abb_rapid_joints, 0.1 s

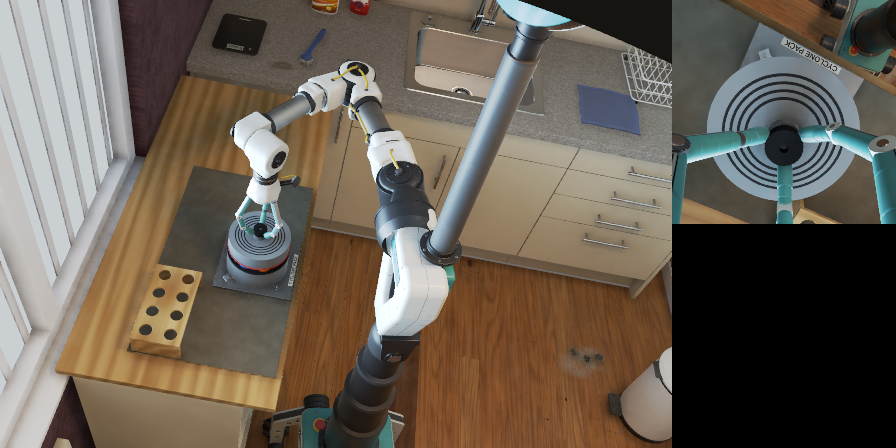R joints 73 82 -73 128 -92 91 149, 328 -307 174, 0 0 -100, 23 97 0, 32, tips 0 -22 199, 19 11 200, -19 12 199. Torso joints 484. Base. Camera 387 827 1610, -14 -62 -77, -99 5 14
MoveAbsJ [73.3,82.5,-73.2,128.4,-91.8,91.4,148.6], vmax, fine, tool0;
g_MoveTo 31.6;
Set_thumb [0.0,-22.4,198.5];
Set_index [19.1,10.9,199.5];
Set_middle [-18.7,11.8,199.4];
Set_torso [484.2];
Set_base [0.0,0.0,0.0];

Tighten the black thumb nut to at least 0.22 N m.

MoveAbsJ [72.8,82.5,-72.5,128.4,-91.8,91.5,165.5], vmax, fine, tool0;
g_MoveTo 33.9;
Set_thumb [0.0,-24.4,198.6];
Set_index [20.1,11.9,199.5];
Set_middle [-20.3,11.2,199.2];
Set_base [-0.1,-0.1,0.0];
